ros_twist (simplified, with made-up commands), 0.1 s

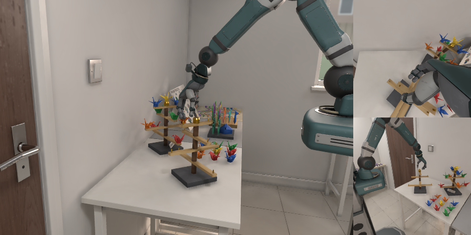R 568 83 273, -20 36 -91, 84 -42 -34, 42, tips 15 18 124, 24 75 125, 6 75 125. Base. Camera 108 1005 506, 47 -85 -23, -87 -49 3

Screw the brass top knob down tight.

twist: {linear: {x: -0.024, y: -0.003, z: 0.026}, angular: {x: -0.27, y: -0.30, z: 0.77}}
gripper: {position: 0.042}
thumb: {thumb_x: 0.000, thumb_y: 0.000, thumb_z: 0.000}
index: {index_x: 0.000, index_y: 0.000, index_z: 0.000}
middle: {middle_x: 0.000, middle_y: 0.000, middle_z: 0.000}
cmd_vel: {linear: {x: 0.000, y: 0.000}, angular: {z: 0.00}}
